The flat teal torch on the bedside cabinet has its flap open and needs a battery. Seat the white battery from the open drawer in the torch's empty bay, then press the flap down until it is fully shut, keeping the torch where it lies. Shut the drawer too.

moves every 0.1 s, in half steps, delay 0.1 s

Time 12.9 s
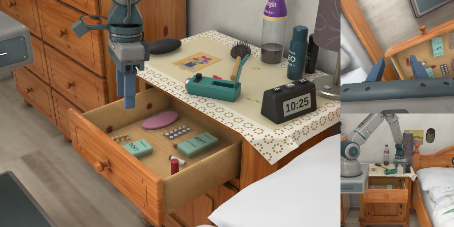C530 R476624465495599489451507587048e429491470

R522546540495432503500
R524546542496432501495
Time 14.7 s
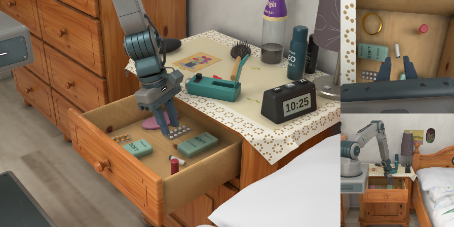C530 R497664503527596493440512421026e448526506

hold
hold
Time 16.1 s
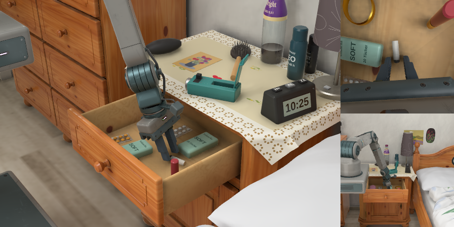C530 R496687505528596494441512420026e447550523

hold
R500502500500500500495
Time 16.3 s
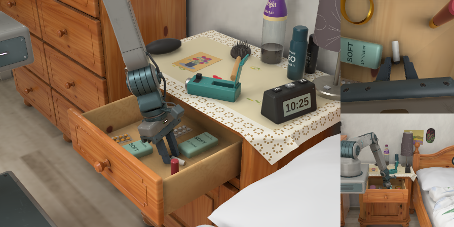C530 R496687505528596494441512420026e447551523

R500502500
hold
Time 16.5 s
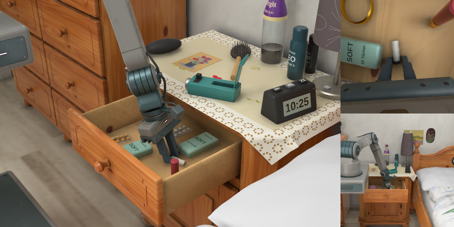C530 R496688505528596493441512420021e447551523

hold
R500502500502500500479
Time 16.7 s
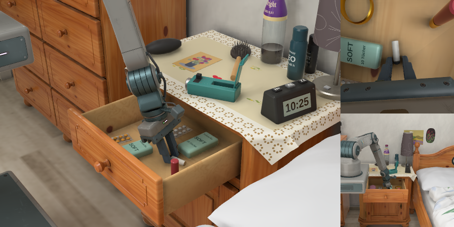C530 R496688505528596493441512420012e447551523

hold
hold
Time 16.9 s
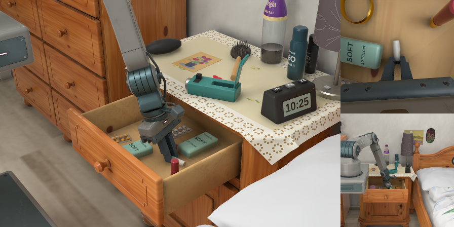C530 R496688505528596494441512420012e447551522

hold
hold
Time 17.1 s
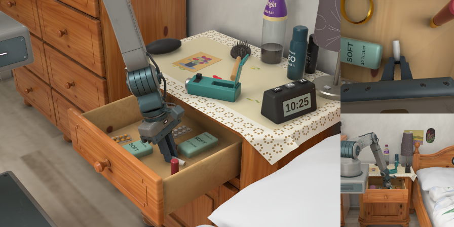C530 R496688505528596494441512420012e447551522

hold
R497478497
R493452494500502500500
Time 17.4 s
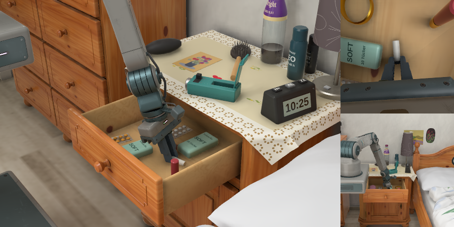C530 R496687505528596494441512420012e447550522

R490424488502514500500
R484416480503532505500
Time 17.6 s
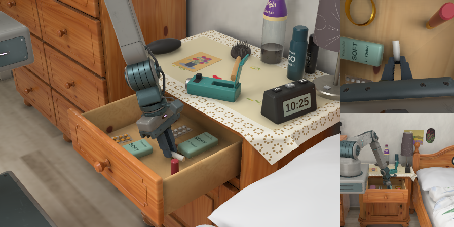C530 R495680504528596494438513423012e447543522

R485420476505548507500
R489432475505558507500
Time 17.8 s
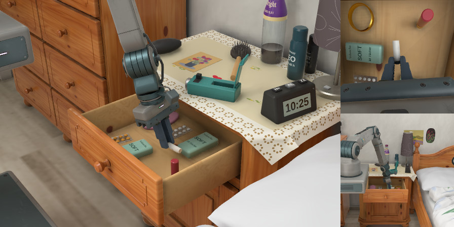C530 R493671501524597491426512434012e449532510

R492442480507564508500
R495448485509566506500
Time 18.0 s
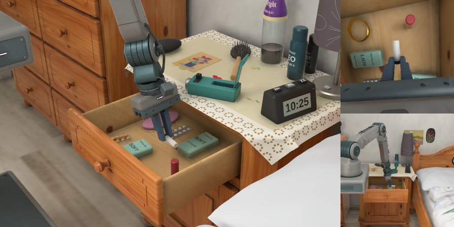C530 R493665499520597488413511452012e449526498

R502452490509566506500
R509458496509564504500
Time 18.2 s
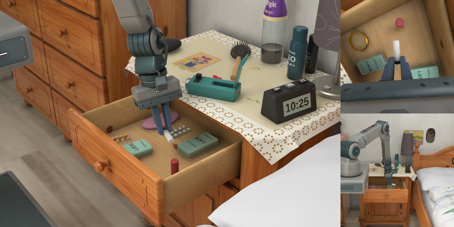C530 R493659498514598487403511479012e449523492

R518460502509564504500
R519464506510564502500
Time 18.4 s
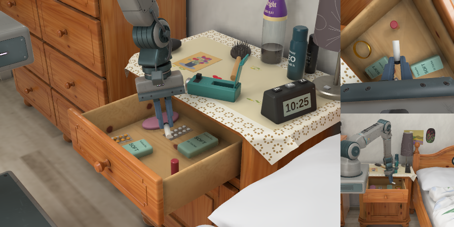C530 R494656498511599487401510496012e448522488

R524464511510566502500
R530466515510564500500
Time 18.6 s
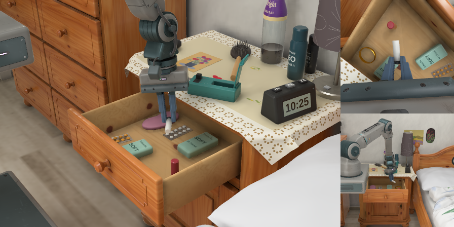C530 R497653499507599489402509519012e448521486

R533466517508564500500
R533466517509564498500
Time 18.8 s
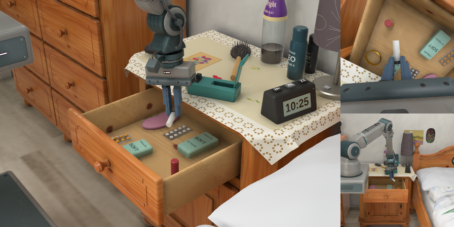C530 R501648501505600491412508546012e448520486

R533466519509564496500
R535468516509564496500
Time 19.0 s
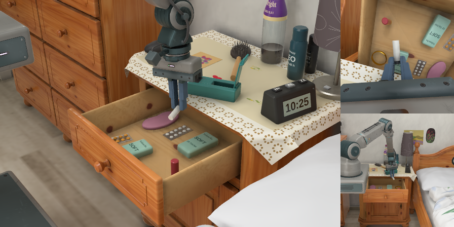C530 R504645503504600494425508565012e448520486

R535468516507566495500
R535468518507566495500
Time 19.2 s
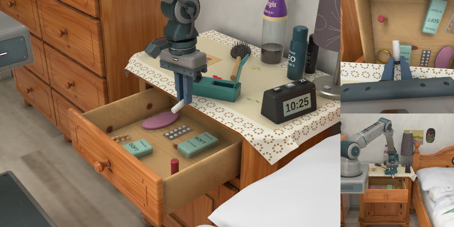C530 R507643504504600495437507578012e448519488

R535466518506564493500
R535468516506564491500
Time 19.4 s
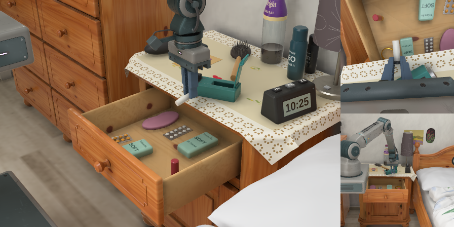C530 R511639506505600496457506590012e447519490

R535468516506564491500
R537466516504564491500
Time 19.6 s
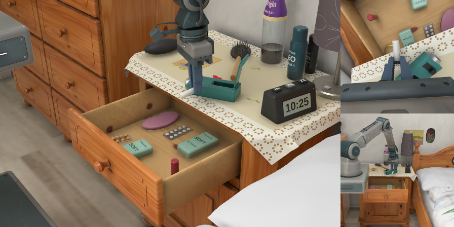C530 R515635508508600497484504599012e447518492

R537468518504564491500
R538470522504564491500
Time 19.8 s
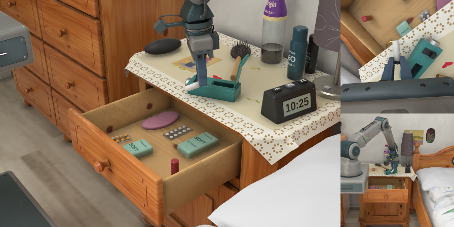C530 R519632510511599496507503600012e446517496

R540478533504562491500
R542486544502556492500
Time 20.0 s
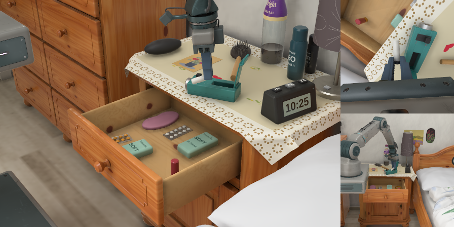C530 R522630512512599496523501597012e446518500

R535500548501540494500
R525508544501520496500
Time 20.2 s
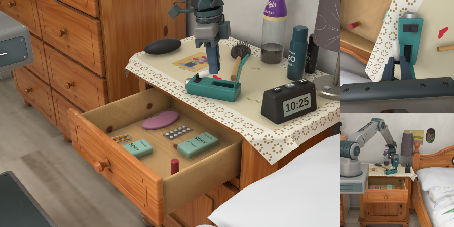C530 R526630519514599494540500592012e447522505

R513508525500506498500
hold
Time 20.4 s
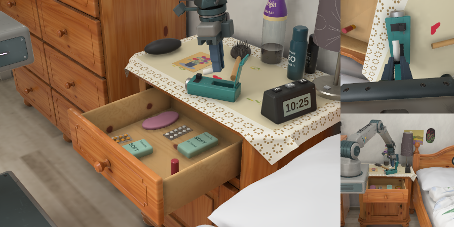C530 R528631521514599494541500591012e447525508

hold
R498500500500500500500
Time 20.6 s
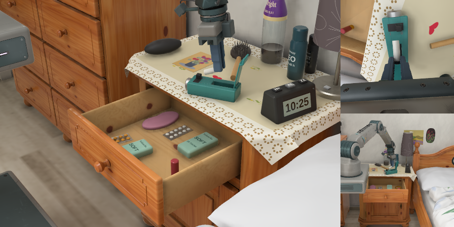C530 R527631521514599494541500591012e447525508

hold
hold
R513508495
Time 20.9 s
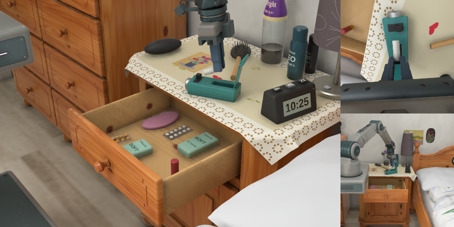C530 R527631521514599494541500591012e447525508

R524516491502500502500
R531524488
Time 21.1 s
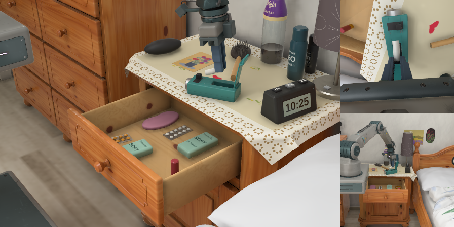C530 R531633520513599494541500591012e448528507

R529524490
R520524494
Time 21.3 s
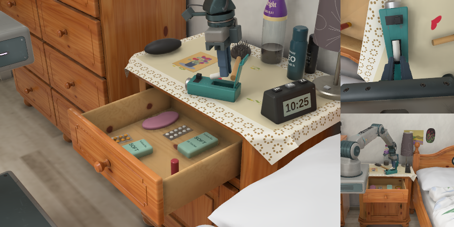C530 R533635519513599494541500591012e450534506

R509524498500498500500
R502520500
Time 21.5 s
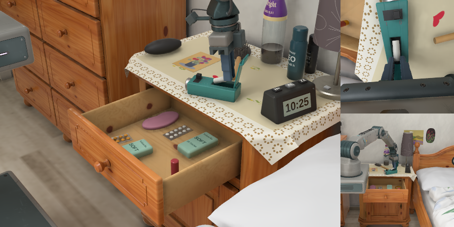C530 R534638519513599494540500591012e451537506

R498516502
R498510502
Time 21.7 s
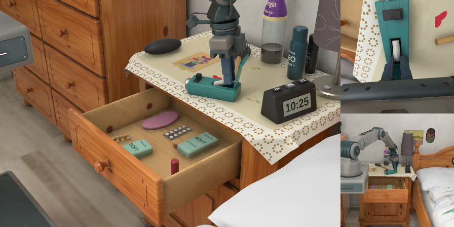C530 R534639519513599494540500592012e451539506

R498504500500500500512
R500500500
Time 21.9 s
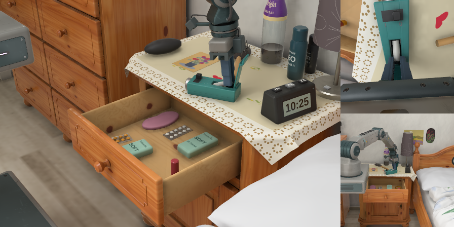C530 R534640519513599494540500592024e451539506

hold
hold
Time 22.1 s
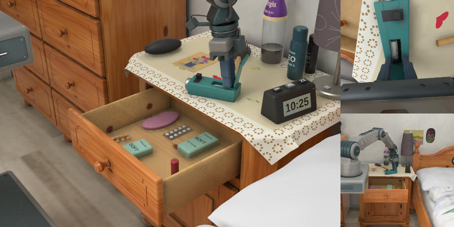C530 R534640519513599494540500592024e451539506

hold
hold
R498474500504500499500
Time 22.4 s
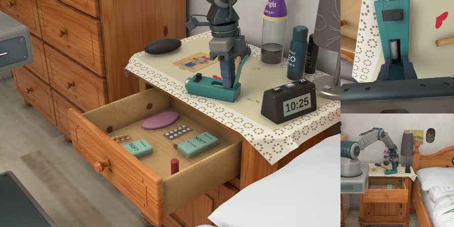C530 R534640519513599494540500592024e451539506

R498446500507500497493
R498412500509502494500
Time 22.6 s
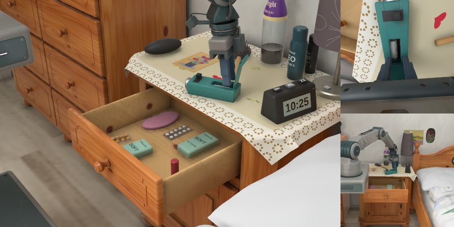C530 R534635519514599497540497592017e450534505

R500400498514502493492
R522404490516500491500
